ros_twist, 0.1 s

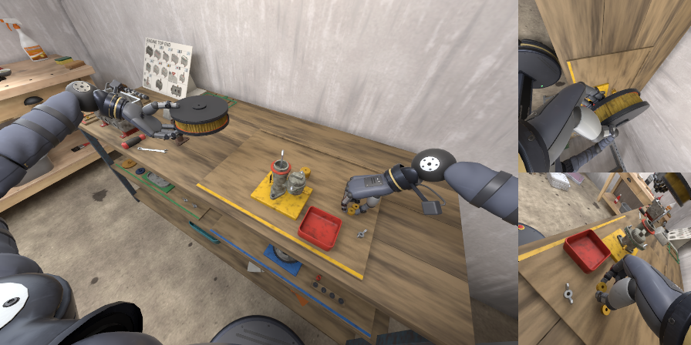R 494 -171 58, 0 0 -100, 1 100 0, 8, tips 15 30 124, 15 62 125, 7 45 62, -11 43 56, -22 42 51. L 565 366 256, 33 -93 17, -6 16 99, 42, tips 15 -19 124, 21 -76 125, 4 -76 125, -13 -75 122, -28 -72 109. Base. Camera 129 20 540, 67 17 -72, 24 -97 0

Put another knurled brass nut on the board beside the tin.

right_twist: {linear: {x: 0.001, y: 0.000, z: -0.080}, angular: {x: 0.00, y: 0.00, z: 0.00}}
right_gripper: {position: 0.000}
right_thumb: {thumb_x: 0.000, thumb_y: 0.000, thumb_z: 0.000}
right_index: {index_x: 0.000, index_y: 0.000, index_z: 0.000}
right_middle: {middle_x: 0.000, middle_y: 0.000, middle_z: 0.000}
right_ring: {ring_x: 0.000, ring_y: 0.000, ring_z: 0.000}
right_little: {little_x: 0.000, little_y: 0.000, little_z: 0.000}
left_twist: {linear: {x: 0.000, y: 0.000, z: 0.000}, angular: {x: 0.00, y: 0.00, z: 0.00}}
left_gripper: {position: 0.027}
left_thumb: {thumb_x: 0.000, thumb_y: 0.000, thumb_z: 0.000}
left_index: {index_x: 0.000, index_y: 0.000, index_z: 0.000}
left_middle: {middle_x: 0.000, middle_y: 0.000, middle_z: 0.000}
left_ring: {ring_x: 0.000, ring_y: 0.000, ring_z: 0.000}
left_little: {little_x: 0.000, little_y: 0.000, little_z: 0.000}
cmd_vel: {linear: {x: 0.000, y: 0.000}, angular: {z: 0.00}}
